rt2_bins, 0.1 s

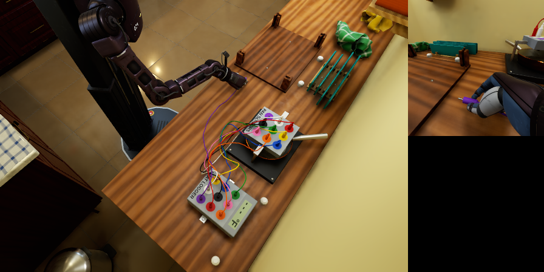R 560 23 37, 34 54 -77, 85 -53 0, 2, tips 13 29 104, 13 50 105, 6 38 54, -8 34 49, -18 34 45. Base. Camera 476 -764 942, -7 46 -89, 99 12 -2

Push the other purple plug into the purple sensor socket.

0 129 125 135 126 128 129 255 128 128 128 128 128 128 128 128 128 128 128 128 128 128 128 128 128 128
